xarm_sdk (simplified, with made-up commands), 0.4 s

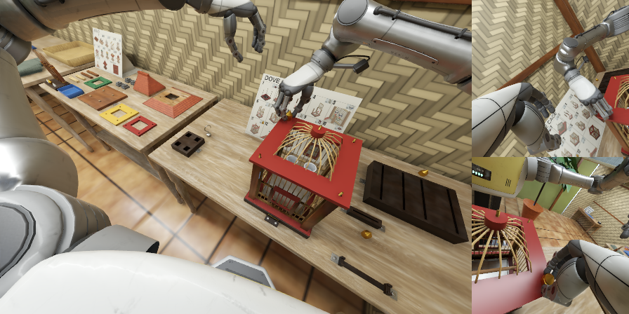R 599 -5 277, -1 0 -100, -52 85 0, 17, tips 16 33 133, 25 67 135, 7 67 135, -11 43 69. L 635 150 431, 22 -26 -94, -60 72 -34, 42, tips 14 -22 134, 25 -80 135, 7 -80 135, -11 -80 131. Base. Camera 130 25 583, 61 20 -77, 31 -95 0
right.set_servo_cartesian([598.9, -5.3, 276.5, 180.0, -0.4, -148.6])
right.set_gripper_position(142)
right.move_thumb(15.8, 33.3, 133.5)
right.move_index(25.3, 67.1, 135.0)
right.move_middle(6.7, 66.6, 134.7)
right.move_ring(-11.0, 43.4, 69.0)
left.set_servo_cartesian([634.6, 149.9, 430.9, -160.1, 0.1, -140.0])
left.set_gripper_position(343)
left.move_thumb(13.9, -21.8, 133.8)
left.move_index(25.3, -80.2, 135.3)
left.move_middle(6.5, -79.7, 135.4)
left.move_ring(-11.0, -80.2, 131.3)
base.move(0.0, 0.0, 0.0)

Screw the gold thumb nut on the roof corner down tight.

right.set_servo_cartesian([598.8, -5.7, 277.6, 180.1, 0.2, -174.7])
right.set_gripper_position(12)
right.move_thumb(18.8, 62.6, 122.5)
right.move_index(23.6, 52.9, 129.8)
right.move_middle(6.0, 53.6, 128.7)
right.move_ring(-11.0, 43.4, 65.0)
left.set_servo_cartesian([634.5, 149.8, 430.9, -160.1, 0.1, -140.0])
left.set_gripper_position(344)
left.move_thumb(13.4, -21.8, 133.8)
left.move_ring(-11.1, -80.8, 131.3)
